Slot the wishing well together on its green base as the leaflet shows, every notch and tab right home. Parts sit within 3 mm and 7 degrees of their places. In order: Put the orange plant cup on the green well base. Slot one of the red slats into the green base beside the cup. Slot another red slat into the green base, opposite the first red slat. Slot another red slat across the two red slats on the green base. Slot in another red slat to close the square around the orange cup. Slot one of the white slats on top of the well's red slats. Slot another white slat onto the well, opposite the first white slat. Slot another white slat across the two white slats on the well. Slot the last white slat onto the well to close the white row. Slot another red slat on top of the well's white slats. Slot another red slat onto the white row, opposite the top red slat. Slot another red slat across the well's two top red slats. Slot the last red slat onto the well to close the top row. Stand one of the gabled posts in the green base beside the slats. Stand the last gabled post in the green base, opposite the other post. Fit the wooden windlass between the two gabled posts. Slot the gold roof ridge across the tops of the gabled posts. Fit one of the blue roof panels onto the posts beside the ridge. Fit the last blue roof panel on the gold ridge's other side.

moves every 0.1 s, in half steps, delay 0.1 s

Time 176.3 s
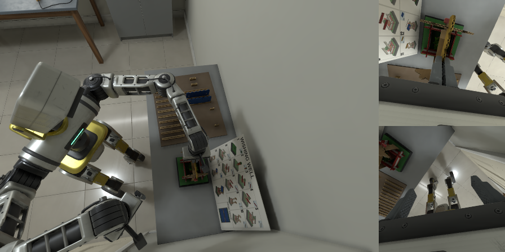C567 R460672248500600500450500414110e395634223 L514719304501600491401500486003e481670373

hold
L500502500
hold
L500490500
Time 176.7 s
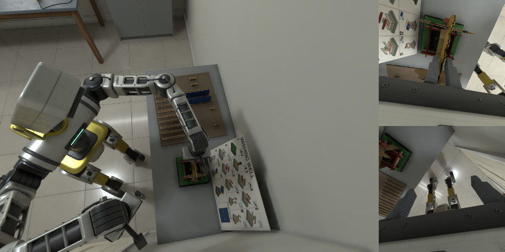C567 R460672248500600500450500414110e395634223 L514720304500600491401499486013e481670373

L500464500
L500436500
L500410500e492452488
L499404507503502496500
